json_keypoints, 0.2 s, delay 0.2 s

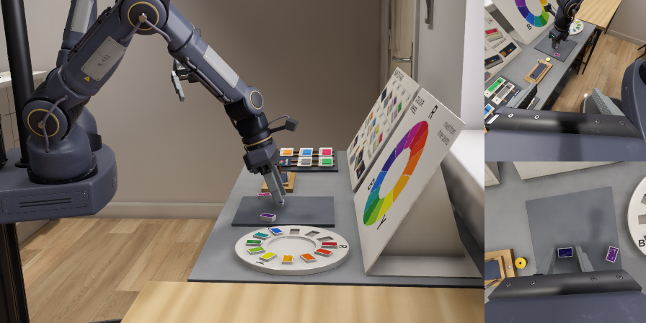R 550 -297 36, 31 -13 -94, -39 -92 0, 39. L 429 49 233, 13 -72 -68, -99 -13 -5, 110. Camera 234 -1562 453, 18 95 -25, 98 -19 -4
{"right": {"points": [513.5, -281.4, 149.6, 561.6, -269.7, 36.4, 538.9, -324.0, 36.4]}, "left": {"points": [413.9, 136.2, 314.6, 365.1, 40.5, 230.4, 493.8, 57.9, 236.3]}}

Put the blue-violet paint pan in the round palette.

{"right": {"points": [513.3, -281.0, 142.0, 561.5, -269.3, 28.9, 538.9, -323.6, 28.9]}, "left": {"points": [413.6, 136.1, 314.6, 364.8, 40.4, 230.4, 493.5, 57.9, 236.5]}}
